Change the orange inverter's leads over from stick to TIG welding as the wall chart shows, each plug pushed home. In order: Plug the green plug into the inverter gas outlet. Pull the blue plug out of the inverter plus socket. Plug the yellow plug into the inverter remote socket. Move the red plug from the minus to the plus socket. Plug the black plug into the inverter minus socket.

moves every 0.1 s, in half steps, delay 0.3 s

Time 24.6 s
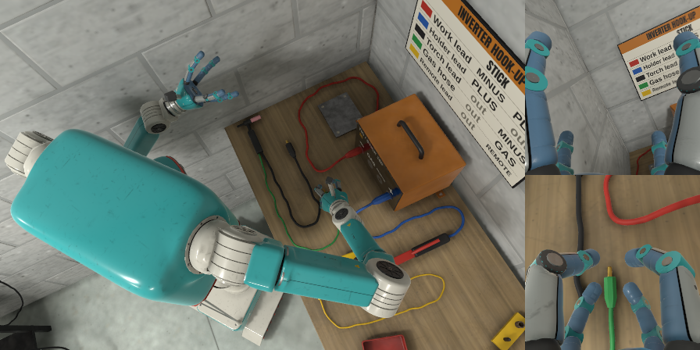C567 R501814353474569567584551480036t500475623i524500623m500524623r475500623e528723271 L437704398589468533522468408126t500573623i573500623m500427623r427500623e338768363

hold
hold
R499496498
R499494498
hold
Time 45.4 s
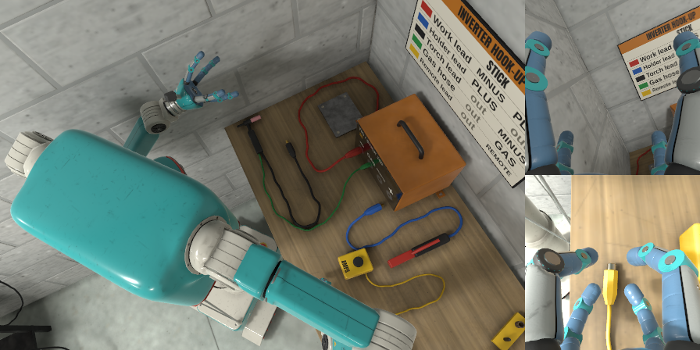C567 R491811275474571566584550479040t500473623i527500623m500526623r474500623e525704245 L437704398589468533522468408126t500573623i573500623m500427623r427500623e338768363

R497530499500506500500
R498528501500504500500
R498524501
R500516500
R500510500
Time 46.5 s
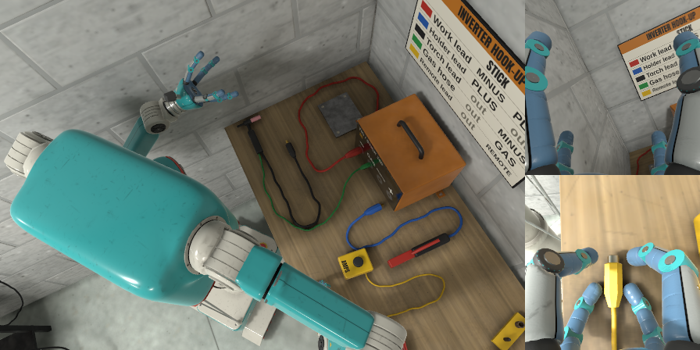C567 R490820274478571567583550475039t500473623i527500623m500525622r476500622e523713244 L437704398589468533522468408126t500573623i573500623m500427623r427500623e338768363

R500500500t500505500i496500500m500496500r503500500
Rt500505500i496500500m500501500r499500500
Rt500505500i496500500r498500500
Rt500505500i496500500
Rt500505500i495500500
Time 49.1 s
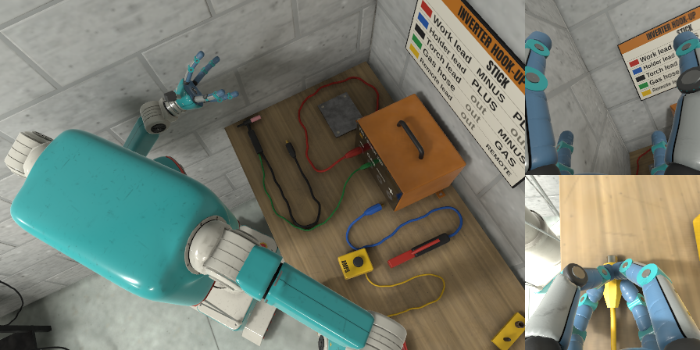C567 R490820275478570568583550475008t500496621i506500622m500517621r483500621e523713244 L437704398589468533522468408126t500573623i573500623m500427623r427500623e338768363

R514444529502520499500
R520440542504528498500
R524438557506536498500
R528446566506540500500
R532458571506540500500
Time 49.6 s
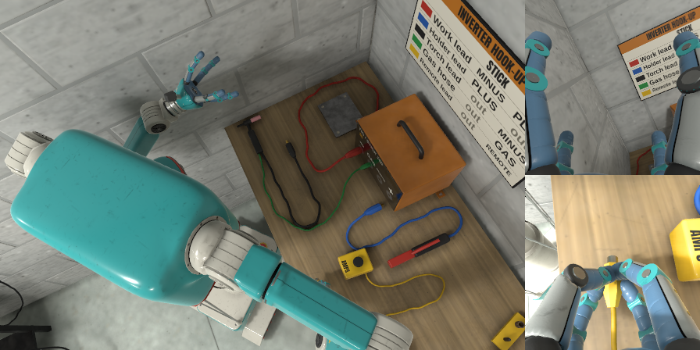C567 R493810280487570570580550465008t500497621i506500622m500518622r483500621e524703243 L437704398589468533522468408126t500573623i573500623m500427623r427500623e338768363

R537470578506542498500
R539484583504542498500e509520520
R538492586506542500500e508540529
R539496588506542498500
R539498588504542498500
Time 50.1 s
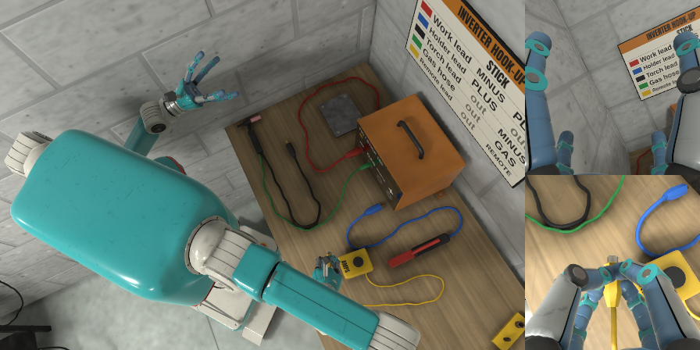C567 R503799300516566573562551440008t500497621i506500622m500518622r483500621e526701246 L437704398589468533522468408126t500573623i573500623m500427623r427500623e338768363

R538496586504542498500t500518486i472500476m500472481r528500481
R538498586506542498500t500520483i469500471m500469477r531500477
R539500588506542498500t500523480i467500466m500466473r534500473
R539504588504542500500t500520483i469500471m500469477r531500477
R538512586504542500500t500522481i467500467m500466473r534500473
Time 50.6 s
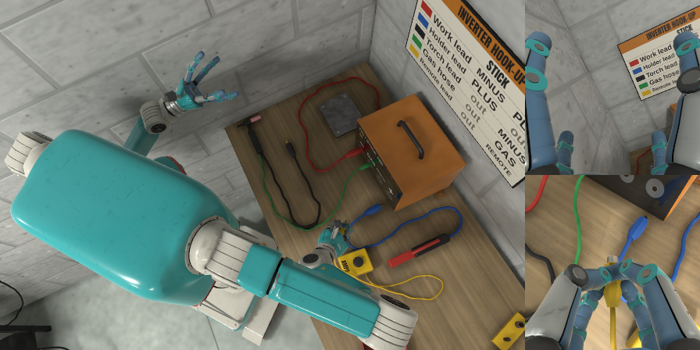C567 R515798324545562564536553423008t500497621i506500622m500518622r483500621e527715256 L437704398589468533522468408126t500573623i573500623m500427623r427500623e338768363

R536520580506540498500t500524479i466500464m500465471r535500471
R535526574506538498500
R534528560504530498500
R528524547502522499500
R521518530503514501500
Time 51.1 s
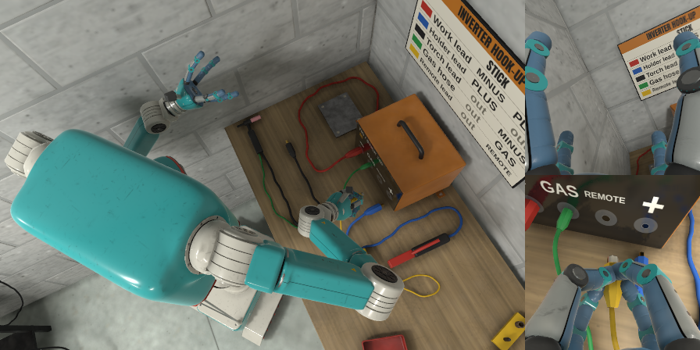C567 R526803347567559545505557418007t500497620i506500622m500518621r483500621e523734275 L437704398589468533522468408126t500573623i573500623m500427623r427500623e338768363

R514512513t500522482i468500469m500467475r533500475
R508506503500502500500t500519485i470500473m500470479r530500479
Rt500516488i474500478m500474483r526500483
hold
hold
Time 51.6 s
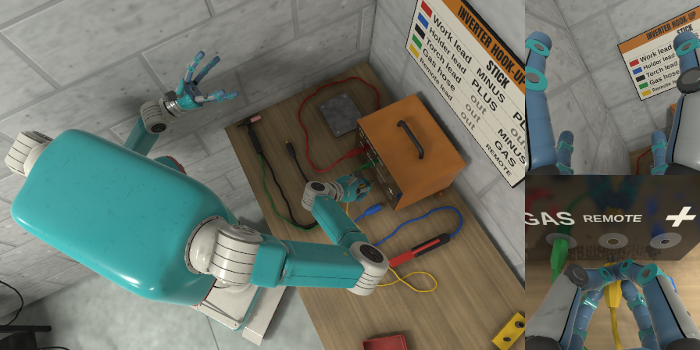C567 R533809356574558535493558419007t500497620i506500622m500518622r483500621e520739283 L437704398589468533522468408126t500573623i573500623m500427623r427500623e338768363

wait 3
R499496498
hold
R499498498
hold
R500498500
R506498504499498503500
R514498507
R516498508499498503500
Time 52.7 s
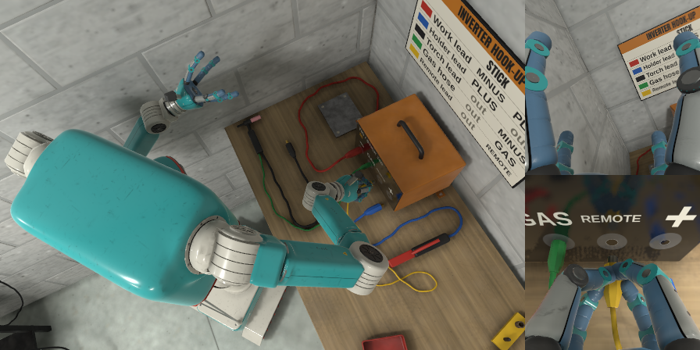C567 R533809356574558535493558419007t500497620i506500622m500518622r483500621e520739282 L437704398589468533522468408126t500573623i573500623m500427623r427500623e337768363

R515498509
R514498507
R514496507
R513496505
R514496507t500518487i472500476m500472481r528500481
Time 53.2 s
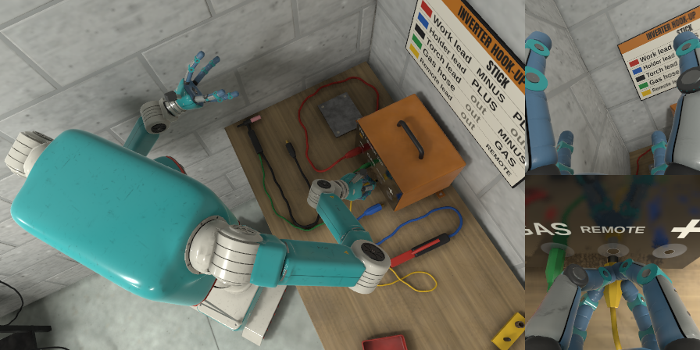C567 R537809358572560535493557418007t500497620i506500622m500518622r483500621e521738283 L437704398589468533522468408126t500573623i573500623m500427623r427500623e337768363

Rt500520484i469500471m500468477r531500477
R511500506t500522481i467500466m500466473r534500473
Rt500523480i465500464m500464471r535500471
hold
hold
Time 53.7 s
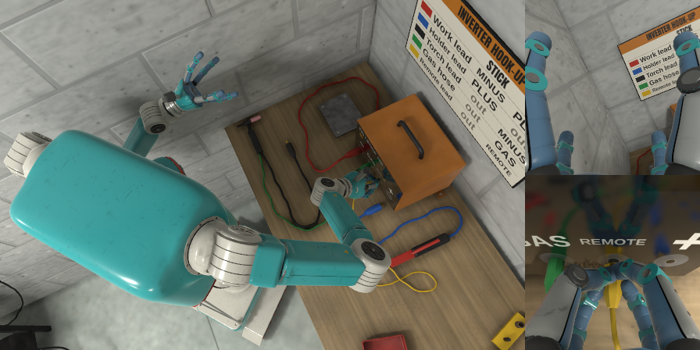C567 R538809359572560535493557418007t500497620i506500622m500518622r483500621e522737284 L436704398589468533522468408126t500573623i573500623m500427623r427500623e338768363

R514500507
R519500509
R524500511
R528500514
hold
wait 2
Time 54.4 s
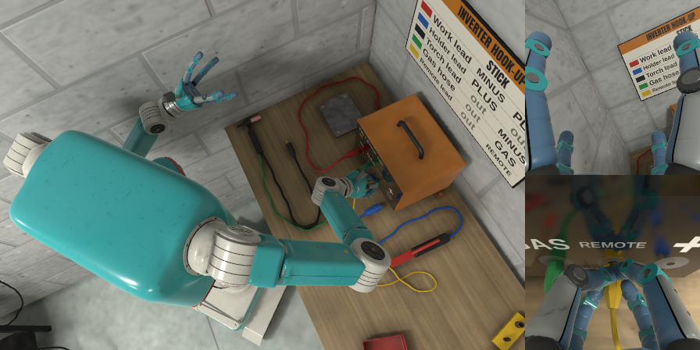C567 R540809359572560535493557418007t500498620i506500622m500518622r483500621e522737285 L436704398589468533522468408126t500573623i573500623m500427623r427500623e338768363

R519498509t500513491i479500485m500479488r521500488
R516498506t500499500i499500500m500499500r501500500
R510498504t500498500i501500500m500501500r499500500
R507496501t500497500i502500500m500502500r497500500
R499498498t500497500i503500499m500503500r497500500
R494496496t500488501i511500500m500508500r492500500
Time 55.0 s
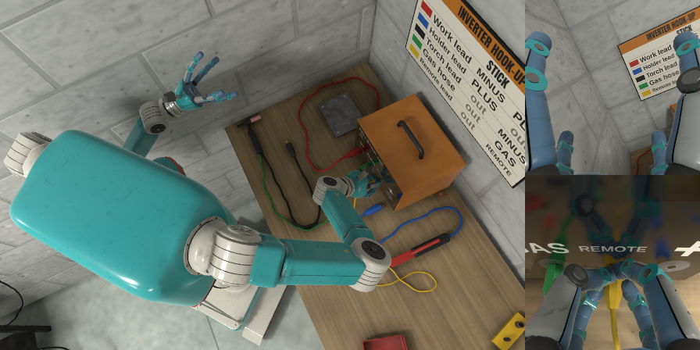C567 R540809360572560535493557418011t500496620i508500623m500520622r481500622e522737284 L437704398589468533522468408126t500573623i573500623m500427623r427500623e337768363

R491496495500498500500t500482502i516500500m500515500r485500501
R493494494t500483502i515500501m500512501r487500501
R492490492t500489502m500505501r494500501
R489486494m500498501r502500501
R484478492m500495500r506500500
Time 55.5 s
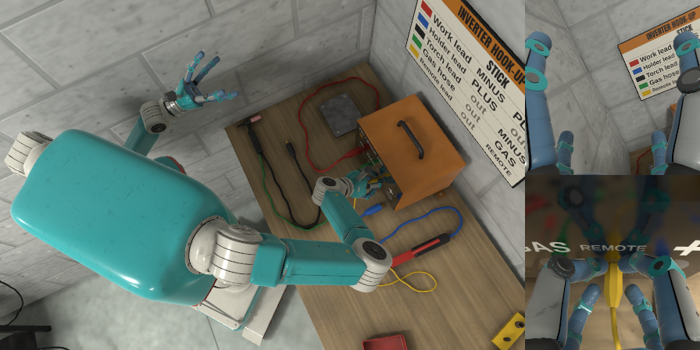C567 R539808359572560536494557418040t500479622i521500622m500532622r469500623e522736284 L437704398589468533522468408126t500573623i573500623m500427623r427500623e338768363

R476468490t500499500m500494500
R469460498t500499500
R462458512499502503500t500496500i504500500m500501500r498500500
R455464532498502505500
R452474551496500506500
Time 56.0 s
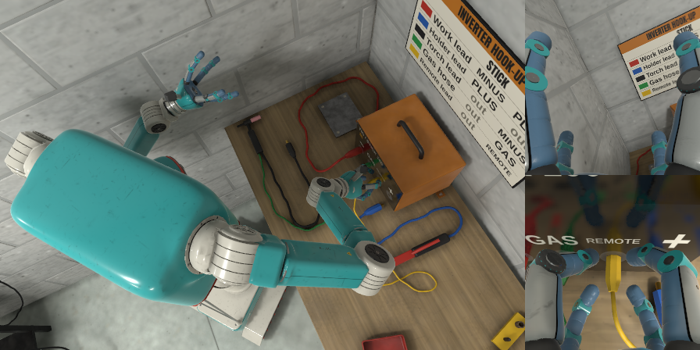C567 R534802358572560536494557418041t500474623i526500623m500528623r472500623e523735282 L437704398589468533522468408126t500573623i573500623m500427623r427500623e338768363

R451490568495502509500m500501500r499500500
R452506577495502509500
R459516567497502508500
R467520551496502506500
R479516533
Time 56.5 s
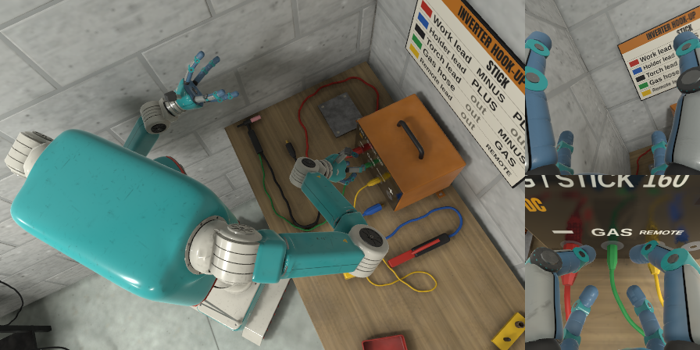C567 R521798373568565532489553416047t500470623i530500623m500530623r470500623e519739296 L437704398589468533522468408126t500573623i573500623m500427623r427500623e338768363

R488510518
R494504507
R498500501
R499498498501500502500
hold
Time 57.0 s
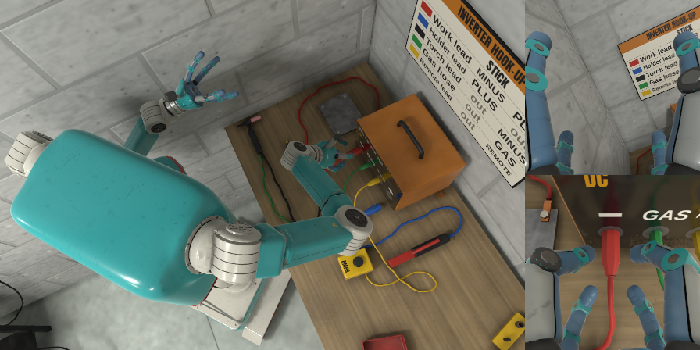C567 R516802381567568531487551415047t500470623i530500623m500530623r470500623e514742305 L437704398589468533522468408126t500573623i573500623m500427623r427500623e338768363

hold
R505500502
R513504505
R522510512
R528514514
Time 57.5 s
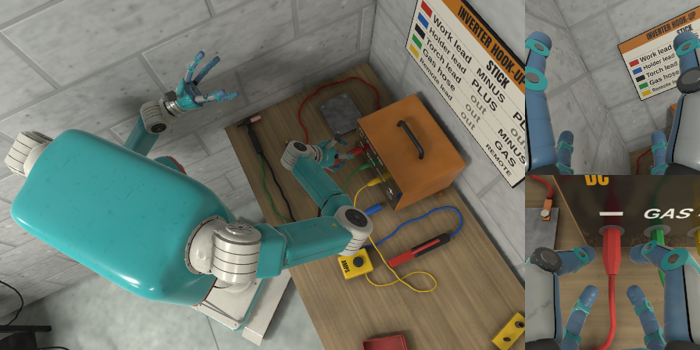C567 R516802381566568531486552415047t500470623i530500623m500530623r470500623e514742305 L437704398589468533522468408126t500573623i573500623m500427623r427500623e338768363

R527516513
R524514510
R516512508
R511512506
R508508503
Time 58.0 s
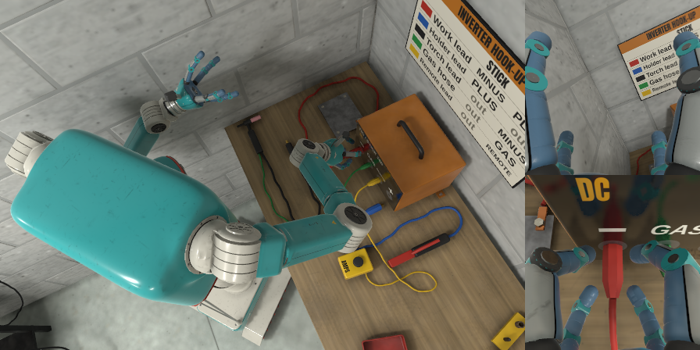C567 R523807385567568531486551415047t500470623i530500623m500530623r470500623e513742307 L437704398589468533522468408126t500573623i573500623m500427623r427500623e338768363

R504504500
R502500499
hold
Rt500505500i496500500m500496500r504500500
Ri495500500m500495500r505500500
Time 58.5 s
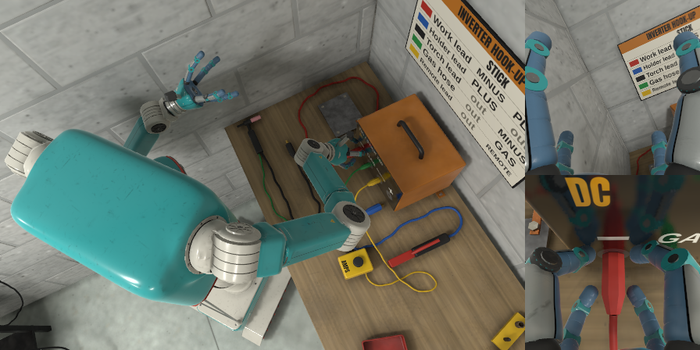C567 R525809386566568531486552415047t500470623i530500623m500530623r470500623e512742308 L437704398589468533522468408126t500573623i573500623m500427623r427500623e338768363

Rt500506500i495500500m500495500r505500500
Rt500506500i495500500m500495500r505500500
Rt500505500i495500500m500495500r505500500
Rt500505500i495500500m500499500r505500500
Rt500505500i495500500r505500500
Rt500505500i495500500r500500499
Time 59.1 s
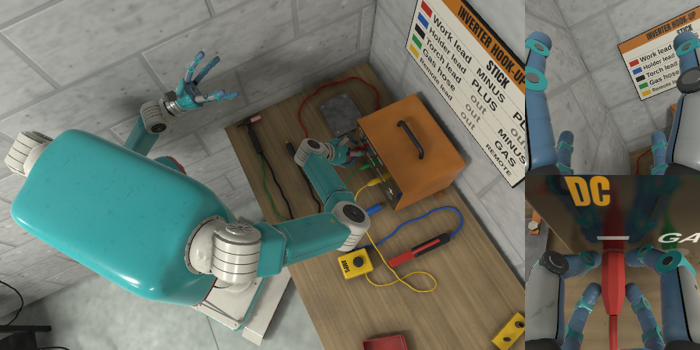C567 R525809386566568531486552415033t500479623i524500623m500525624r476500623e512742308 L437704398589468533522468408126t500573623i573500623m500427623r427500623e338768363

Rt500505500i495500500
Rt500506500i495500500
Rt500505500i495500500
Rt500506500i495500500r500500501
Rt500506500i494500500
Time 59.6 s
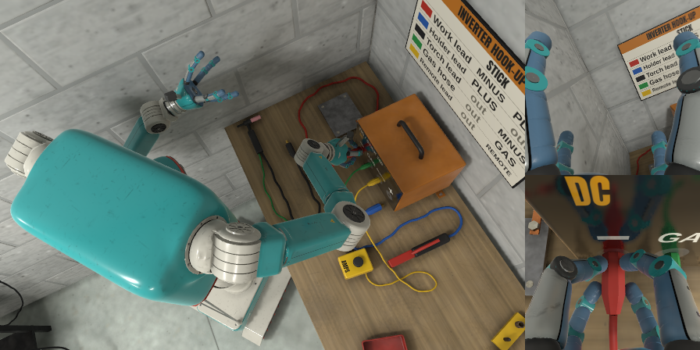C567 R525809386566568531486552415026t500486623i517500623m500525624r477500623e512742308 L437704398589468533522468408126t500573623i573500623m500427623r427500623e338768363

Rt500501499i494500499r499500500
Ri494500500
Rt500508495i491500495m500489496r510500496
Rt500511495i489500494m500487495r513500495
Rt500508497i492500495m500491497r510500497
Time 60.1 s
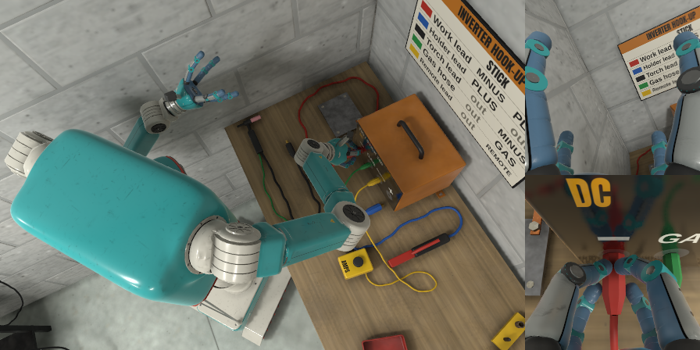C567 R525809386567568531486552415023t500489624i511500624m500526624r476500623e512742308 L437704398589468533522468408126t500573623i573500623m500427623r427500623e337768363

Ri491500495m500491497r510500497
Rt500507497i490500494m500490496r511500496
Rt500508496i489500493m500488495r512500495
Ri488500492m500487494r513500494
R494500496t500509495i487500492m500485494r515500494
R489500494t500510495i486500492m500484494r516500493
R481500491t500511494i485500491m500483492r517500492
R472500486m500482492r518500491
R465498478501498502500t500512493i484500490m500481490r520500490
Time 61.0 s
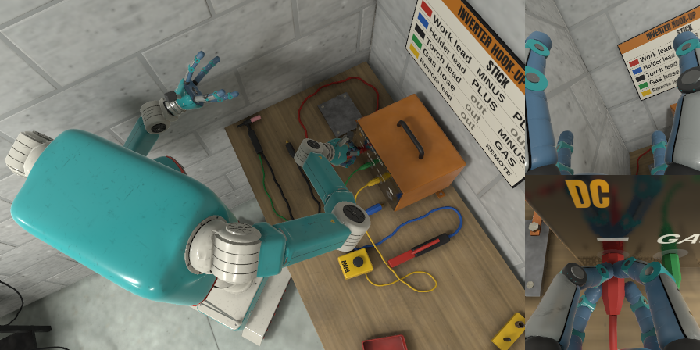C567 R525809386567567531486552416015t500494622i508500622m500522623r479500623e512742308 L437705398589468533522468408126t500573623i573500623m500427623r427500623e338768363

R462492471t500512492i483500488m500480489r521501489
R479480461499500498500t500513491i482500488m500479489r522501488
R499466457500500496500t500513491i481500487m500479489r523501487
R513462443502500495500t500514490i480500486m500478488r524501486
R523460430504500494500i479500485m500477487r525501486
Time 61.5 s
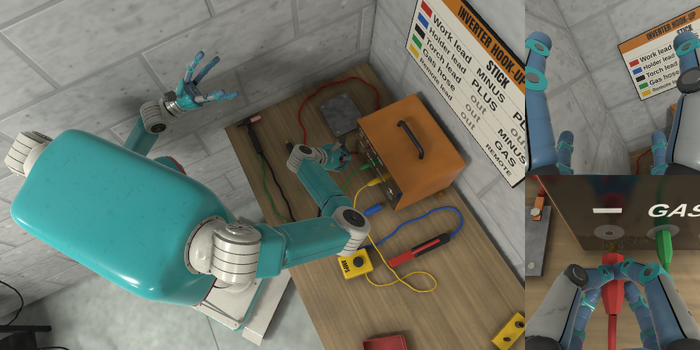C567 R519807380567567532487553416013t500496622i507500621m500522623r479500623e513743304 L437704398589468533522468408126t500573623i573500623m500427623r427500623e337768363

R528468421503500492500t500515489i478500484m500475486r526501485
R531480418503500492500t500516489i477500483r527500484
R532498417503500492500t500517488i477500482m500474485r528500483
R532514417503500492500i476500481m500473484r529500482
R534524425503500492500t500518487i475500480m500472483r530500481
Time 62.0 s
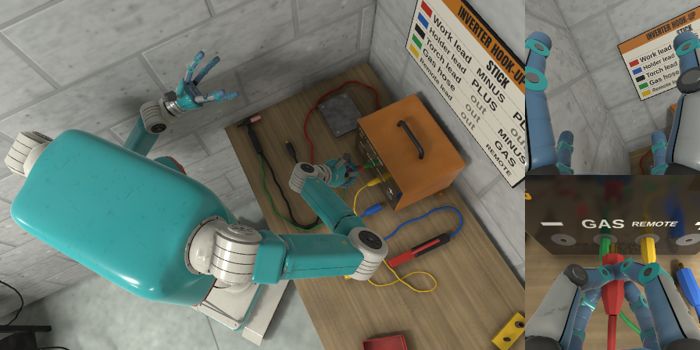C567 R525798361571562533491555417012t500496621i507500621m500521622r480500623e522737286 L437704398589468533522468408126t500573623i573500623m500427623r427500623e337768363

R532532437504500494500t500519486i474500479m500471482r531500480
R527532456502500495500t500519485i473500477m500470481r532500478
R523526473t500520484i472500476m500469480r533500477
R517516489501500497500t500520484i471500475m500468479r534500476
R511510495t500521483i471500474m500467478r534500475
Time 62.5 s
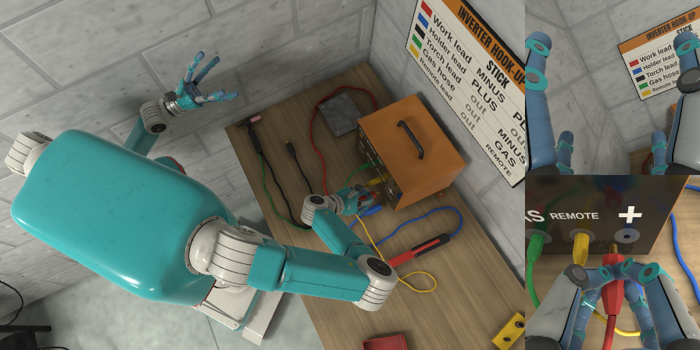C567 R534805343575556535494558419012t500496621i507500621m500521622r480500622e523734273 L437704398589468533522468408126t500573623i573500623m500427623r427500623e337768363

Ri470500473m500466477r535500474
Rt500522482i469500472m500465476r536500473
Rt500523481i468500470m500464475r537500472
R500496500t500523480i468500469m500464473r537500470
Rt500524479i467500468m500463472r538500469
Ri466500467r539500468
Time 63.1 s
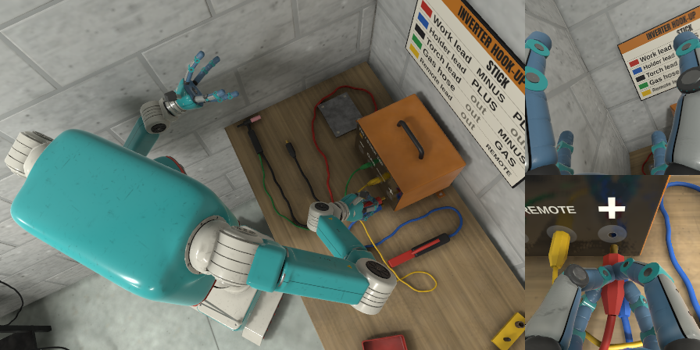C567 R536808341575555535494559419012t500497621i507500621m500521622r480500622e523734272 L437704398589468533522468408126t500573623i573500623m500427623r427500623e338768363

R503498501i466500466m500462471
R509498505500496500500
R513498505
R515496505
R511496506500498500500
R510498504
R510498504
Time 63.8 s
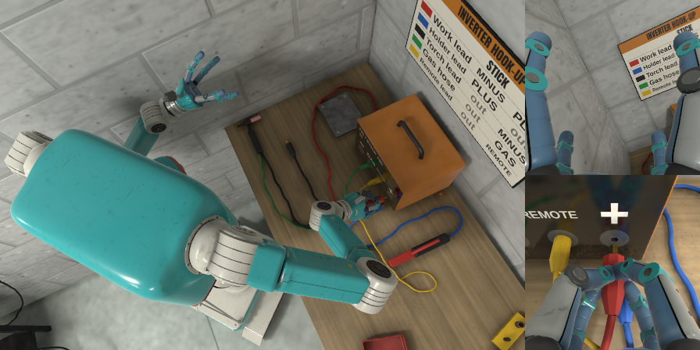C567 R539809342575555536495559419012t500497621i507500621m500521622r480500622e523733273 L437704398589468533522468408126t500573623i573500623m500427623r427500623e338768363

R510496504
R509496505r539500467
R508496503
hold
hold
